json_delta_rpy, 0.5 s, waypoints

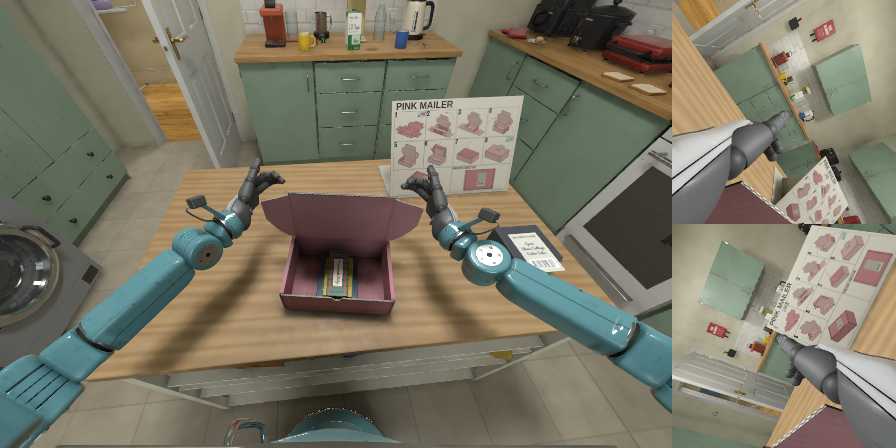R 563 -144 1021, 44 87 22, 88 -38 -28, 0, tips 64 95 80, 23 81 105, 4 84 111. L 579 116 1022, 34 -92 21, -92 -27 28, 0, tips 64 -96 80, 23 -80 105, 5 -84 111. Base. Head 0 49. Camera 141 0 1377, 66 0 -75, 0 -100 0

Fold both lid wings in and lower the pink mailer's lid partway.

{"right": {"position": {"x": -8.8, "y": 17.3, "z": -0.1}, "thumb": {"thumb_x": 0.0, "thumb_y": -0.1, "thumb_z": 0.1}, "index": {"index_x": 0.0, "index_y": -0.2, "index_z": 0.0}, "middle": {"middle_x": 0.0, "middle_y": -0.2, "middle_z": 0.0}}, "left": {"position": {"x": -11.4, "y": -17.3, "z": -0.2}, "rotation": {"roll": 0.5, "pitch": -0.1, "yaw": -0.4}, "thumb": {"thumb_x": 0.2, "thumb_y": 0.1, "thumb_z": -0.7}, "index": {"index_x": 0.2, "index_y": -0.4, "index_z": 0.8}, "middle": {"middle_x": 0.0, "middle_y": 0.2, "middle_z": 0.0}}, "base": {"forward": -0.3, "left": -0.4, "turn_left": 0.0}}
